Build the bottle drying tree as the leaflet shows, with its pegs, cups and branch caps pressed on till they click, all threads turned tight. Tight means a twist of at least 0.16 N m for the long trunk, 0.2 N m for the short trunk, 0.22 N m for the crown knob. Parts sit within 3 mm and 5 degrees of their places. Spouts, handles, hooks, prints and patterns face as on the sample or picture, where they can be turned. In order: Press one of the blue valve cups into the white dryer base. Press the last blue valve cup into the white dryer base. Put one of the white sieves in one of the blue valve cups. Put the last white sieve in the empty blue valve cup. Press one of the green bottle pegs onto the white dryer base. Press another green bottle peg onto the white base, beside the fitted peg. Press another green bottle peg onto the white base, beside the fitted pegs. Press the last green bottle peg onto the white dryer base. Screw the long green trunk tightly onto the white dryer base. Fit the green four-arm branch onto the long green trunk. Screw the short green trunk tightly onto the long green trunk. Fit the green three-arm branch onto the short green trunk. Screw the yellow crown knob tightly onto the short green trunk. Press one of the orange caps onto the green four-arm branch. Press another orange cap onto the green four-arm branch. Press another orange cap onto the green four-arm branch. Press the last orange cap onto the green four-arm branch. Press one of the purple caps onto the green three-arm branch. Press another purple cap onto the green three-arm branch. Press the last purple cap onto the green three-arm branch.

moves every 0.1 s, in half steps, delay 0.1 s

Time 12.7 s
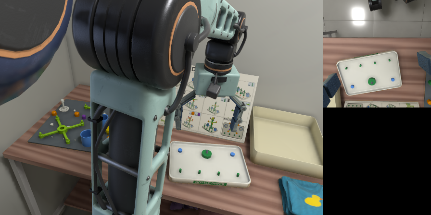C535 R536607383500600501400500497138e498519306

hold
B502502498
B508506494
B516512488
B523518482
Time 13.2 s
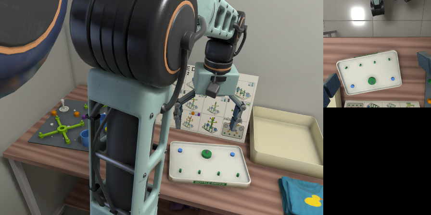C535 R536607385500600501400500499138e495519309

B530524476
B535528472
B540530468
B542531467
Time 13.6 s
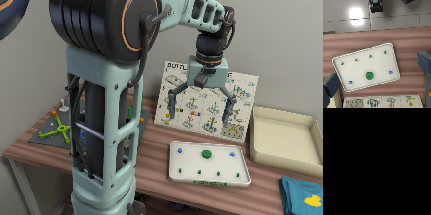C535 R531607396500600501400500507138e485519324

B544533466
B542533466
B540531468
B537528470
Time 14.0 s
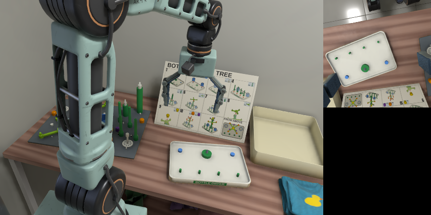C535 R528607411500600501402500518138e474519344

B533525474
B527521479
B520516484
B513510489
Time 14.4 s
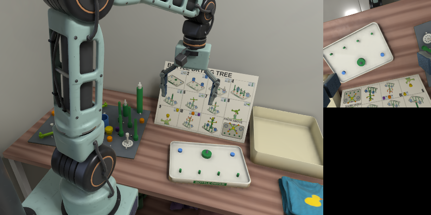C535 R526607421500600501403500524138e468519357

B506504495
hold
hold
hold
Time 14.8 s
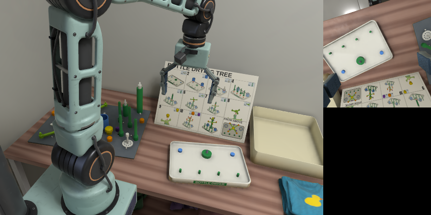C535 R526607421500600501403500525138e468519359

hold
R480510505500496500460
R456522512498492501460
R436532517500490500460
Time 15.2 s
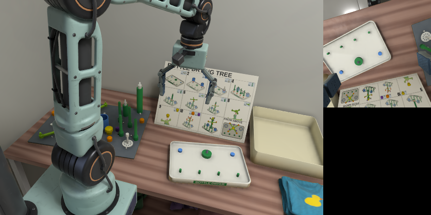C535 R522609423500600500403500522130e467518358

R425540519500488500460
R417542521500486500460
R412544524500486500462
R412546524500486500500
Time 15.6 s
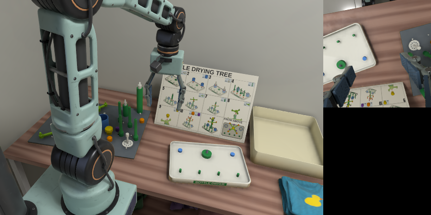C535 R504619428501600500401501513075e464518356

R414546523501484502500
R411546522501484502500
R413544521501486502500
R411546522501486502500
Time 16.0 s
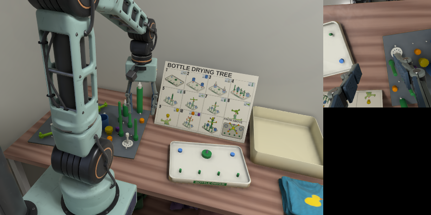C535 R484629433501600500400501501066e463518358

R412546524501486502500
R414546523500486500500
R412546524501484502500
R414544523501484502500
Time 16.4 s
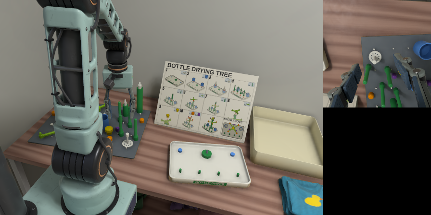C535 R465639438501600500401501490066e463519367

R414546523501486502500
R414546523501486502500
R414546523501486502500
R426540520501488502500
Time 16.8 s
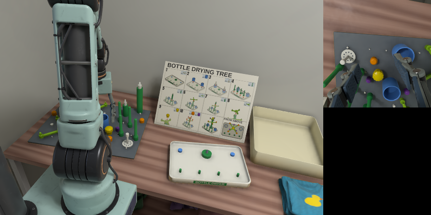C535 R445650443501600500402501479066e461522379

R437536516501490502500
R455532510501492502500
R470526508501494502500
R484514505
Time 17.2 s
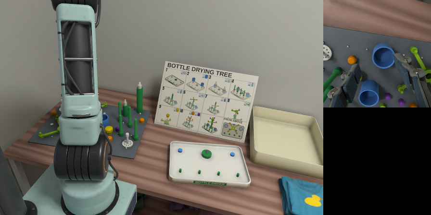C535 R435657446500600500404500473066e458526388

R495504503
hold
hold
hold
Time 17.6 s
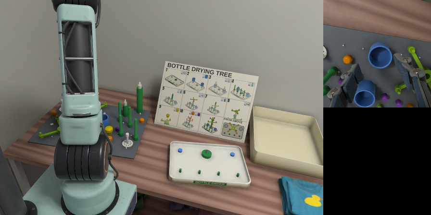C535 R434657446500600500404500473066e458526389

R499510498
R496520498
R494530497500498500500
R492536498
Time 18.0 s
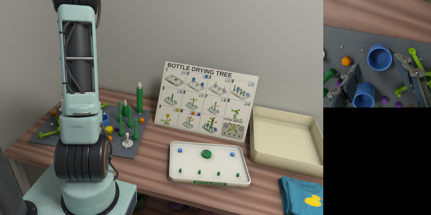C535 R433661446500600500404500472066e457527391

R495542499
R497544499
R499540498
R502530499
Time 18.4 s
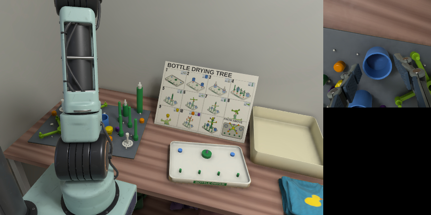C535 R432671445500600500404500472066e455531398

R502516499
hold
hold
hold
R500500500500500500460
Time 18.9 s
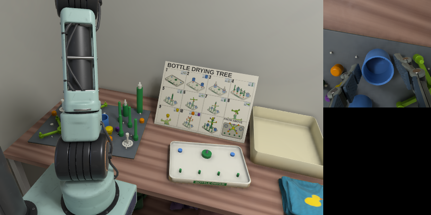C535 R432673445499600500404500472066e455532400

R500500500500500500460
R500500500500500500460
R500500500500500500460
R500500500500500500490
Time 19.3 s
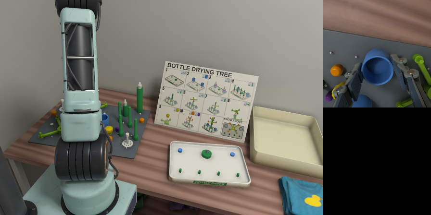C535 R432673445500600500404500472053e455532400

R500500500500500500490
R500492500500500500490
R498478501
R512466500
